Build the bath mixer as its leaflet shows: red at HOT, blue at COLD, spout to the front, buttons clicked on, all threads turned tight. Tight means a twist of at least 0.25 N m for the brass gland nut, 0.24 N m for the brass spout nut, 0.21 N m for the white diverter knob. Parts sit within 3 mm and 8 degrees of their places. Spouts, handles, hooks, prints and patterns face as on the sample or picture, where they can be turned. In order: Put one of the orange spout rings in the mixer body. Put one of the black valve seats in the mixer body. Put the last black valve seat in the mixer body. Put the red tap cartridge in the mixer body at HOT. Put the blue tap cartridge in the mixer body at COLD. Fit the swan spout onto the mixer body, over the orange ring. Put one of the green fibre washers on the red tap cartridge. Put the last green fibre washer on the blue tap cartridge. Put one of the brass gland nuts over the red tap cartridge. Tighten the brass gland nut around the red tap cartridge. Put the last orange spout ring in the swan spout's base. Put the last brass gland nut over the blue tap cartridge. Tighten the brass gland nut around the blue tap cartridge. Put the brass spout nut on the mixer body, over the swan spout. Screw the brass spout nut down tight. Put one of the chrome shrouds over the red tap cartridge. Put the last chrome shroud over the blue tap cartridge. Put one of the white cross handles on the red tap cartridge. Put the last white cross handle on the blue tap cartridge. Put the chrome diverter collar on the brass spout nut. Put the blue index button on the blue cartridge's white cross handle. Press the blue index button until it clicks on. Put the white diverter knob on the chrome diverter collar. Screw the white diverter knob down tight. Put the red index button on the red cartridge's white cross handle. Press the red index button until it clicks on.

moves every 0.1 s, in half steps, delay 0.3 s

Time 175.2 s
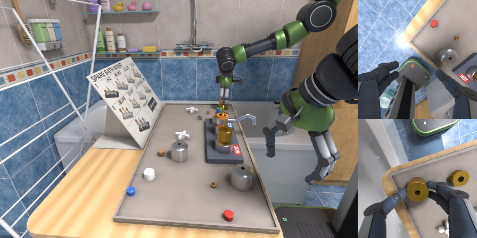C526 R554590487501600500468500405037t500472645i512526647m488526647e625496457 L554564334500600500448500586074t500546645i512455646m488455647e646501344

hold
R500472496500496500500
R498442488500488500500
R492410467501466502500
R485390444501444502500
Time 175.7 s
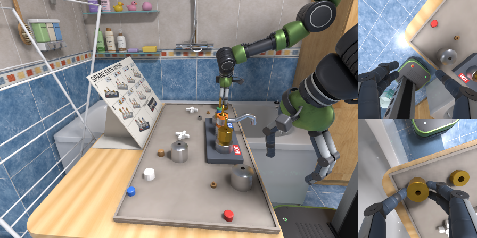C526 R554590487501600500468500405036t500473645i512526647m488526647e625496457 L554564334500600500448500586074t500546645i512455646m488455647e646501344

R478386421500424500500
R473390403500412500500
R470400394500406500500
R468408388500402500500
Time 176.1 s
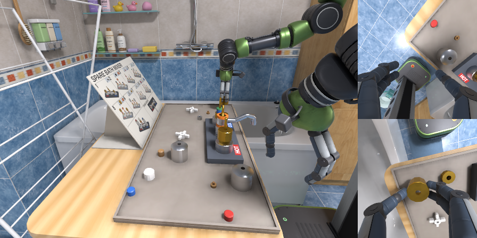C526 R552577482500600500485500401036t500473645i512526647m488527647e634499454 L554564334500600500448500586074t500546645i512455646m488455647e646501344

R466416384500402500500
R466422383500402500500
R466428383498402501500
R466434384498402501500
